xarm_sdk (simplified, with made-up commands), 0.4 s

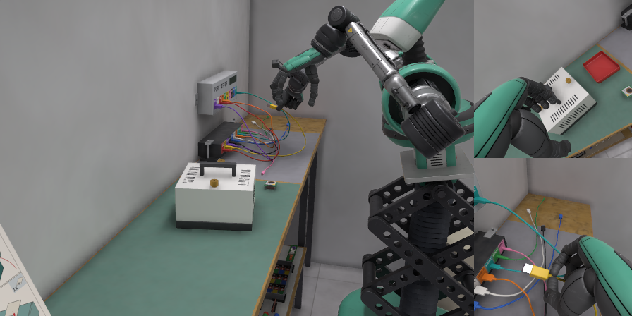R 516 -244 153, 49 -8 -87, -11 -99 3, 0, tips 17 38 106, 19 53 108, 7 45 63, -10 43 56, -22 41 51. L 373 332 308, 0 0 -100, -100 0 0, 61, tips 15 -9 125, 21 -85 126, 4 -85 125, -12 -86 122, -27 -87 110. Base. Camera 210 1541 538, 24 -92 -30, -97 -26 1
right.set_servo_cartesian([515.9, -244.4, 152.8, 178.0, -29.8, -5.1])
right.set_gripper_position(0)
right.move_thumb(17.3, 37.9, 106.3)
right.move_index(19.3, 52.8, 108.3)
right.move_middle(6.6, 45.1, 62.8)
right.move_ring(-10.3, 42.7, 56.0)
right.move_little(-22.0, 41.4, 51.3)
left.set_servo_cartesian([373.1, 331.5, 307.5, 180.0, 0.0, -90.1])
left.set_gripper_position(537)
left.move_thumb(15.3, -9.2, 124.5)
left.move_index(20.9, -85.0, 125.6)
left.move_middle(4.1, -84.7, 125.3)
left.move_ring(-12.4, -85.6, 121.6)
left.move_little(-27.0, -87.1, 109.5)
base.move(0.0, 0.0, 0.0)

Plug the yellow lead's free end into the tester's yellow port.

right.set_servo_cartesian([592.7, -237.0, 184.6, 177.8, -25.7, -0.9])
right.move_thumb(19.1, 47.0, 102.3)
right.move_index(20.9, 43.7, 103.3)
right.move_middle(6.6, 45.2, 62.8)
right.move_ring(-10.4, 42.9, 55.7)
right.move_little(-21.3, 41.4, 51.8)
left.set_servo_cartesian([373.1, 331.4, 307.6, 180.0, 0.0, -90.1])
left.set_gripper_position(538)
left.move_thumb(15.4, -8.9, 124.5)
left.move_index(20.9, -84.4, 125.6)
left.move_middle(4.1, -84.4, 125.3)
left.move_ring(-12.4, -85.8, 121.6)
left.move_little(-27.0, -87.2, 109.5)
base.move(0.1, 0.0, 0.0)
